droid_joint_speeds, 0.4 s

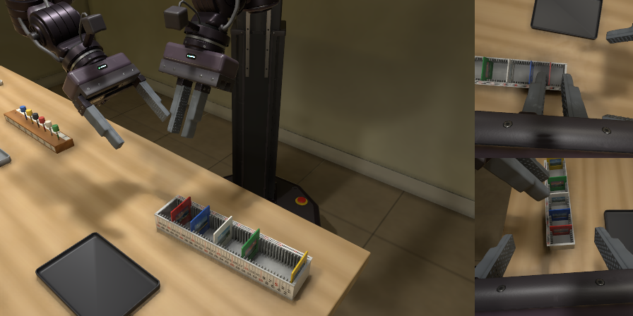R joints 17 13 7 59 -68 -26 -10, 555 -159 175, 35 68 -64, 89 -46 0, 95. L joints 22 -5 -39 66 -6 -55 19, 578 -83 189, 46 -24 -86, -47 -88 -1, 18. Torso joints 945. Camera 1089 56 490, -82 -8 -56, -10 99 0

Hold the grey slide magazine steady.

[0.00, -0.01, 0.03, 0.03, -0.03, -0.03, 0.01, 0.14, 0.00, 0.01, 0.00, 0.03, -0.02, -0.02, 0.02, 0.84, -0.031]
